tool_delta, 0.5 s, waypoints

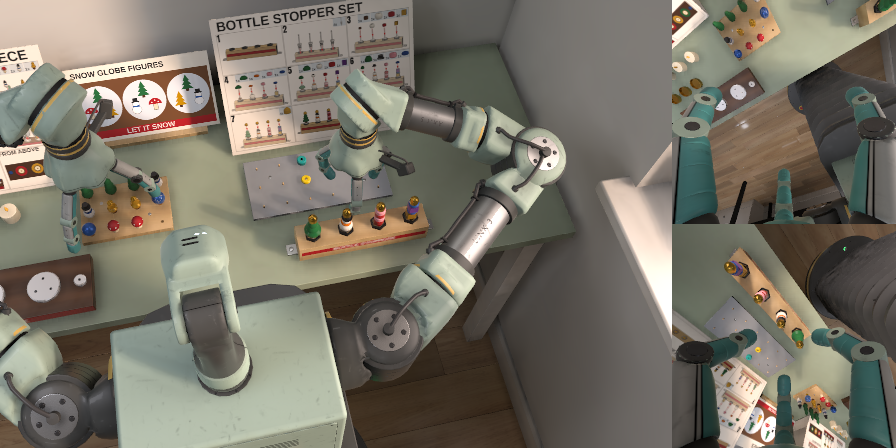R 63 1072 656, 0 100 0, -84 0 -54, 70, tips 0 -43 146, 38 22 146, -38 22 145. L -332 940 540, 0 100 0, 98 0 22, 142, tips 0 82 147, 71 -41 147, -71 -41 147. Base. Camera 1315, 3 88 47, 100 -3 0

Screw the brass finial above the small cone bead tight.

done
